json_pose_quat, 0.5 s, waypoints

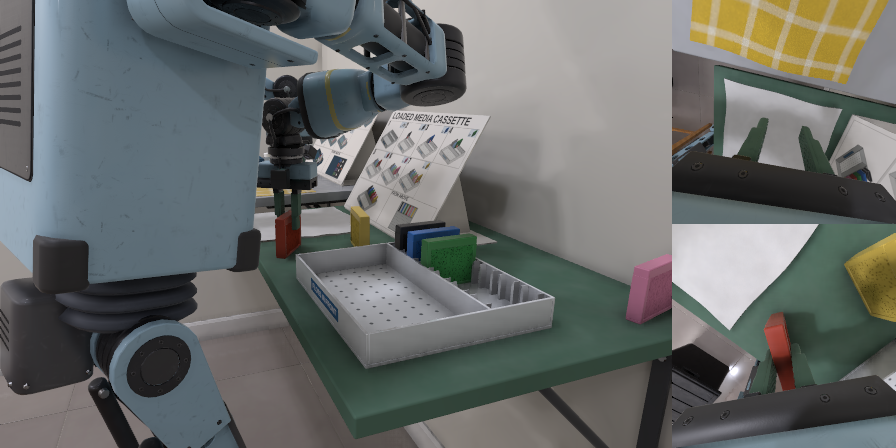R 289 74 61, -1 0 -100, 50 -86 0, 20. L 490 312 114, 0 -1 -100, 91 -42 0, 44. Base. Camera -276 -643 308, 67 69 -27, 71 -70 -1
{"right": {"position": [0.289, 0.074, 0.061], "rotation": [0.001, -0.966, -0.260, 0.003], "gripper": 0.020}, "left": {"position": [0.490, 0.312, 0.114], "rotation": [0.003, 0.842, 0.540, -0.002], "gripper": 0.044}, "base": [0.000, 0.000, 0.000]}

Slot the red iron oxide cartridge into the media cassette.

{"right": {"position": [0.289, 0.074, 0.074], "rotation": [0.001, -0.966, -0.259, 0.003], "gripper": 0.000}, "left": {"position": [0.490, 0.311, 0.114]}}
